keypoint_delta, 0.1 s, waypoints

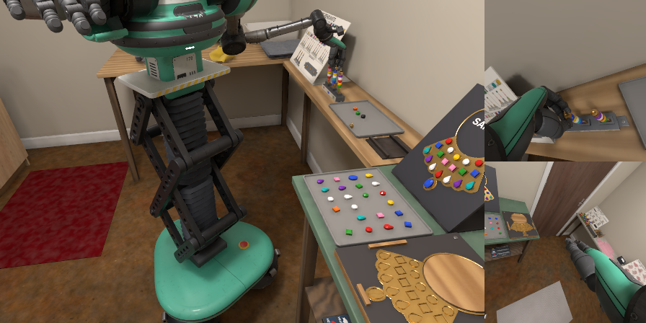R -226 71 418, 0 100 0, 70 0 -72, 30, tips 55 104 74, 27 143 97, 5 153 102, -18 145 97, -40 123 85. L 372 416 1329, -1 100 0, -87 -1 -50, 4, tips 15 -38 124, 21 -62 126, 5 -52 124, -13 -52 122, -28 -54 110. Base. Camera 1334, -2 55 84, 100 4 0

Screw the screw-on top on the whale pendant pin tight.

R500500501503500495497500501i500500500m500500499r500500500l500501499 L499500502503501511501500486t501491497i499508498m500501500r500500500l500500500 B500500500
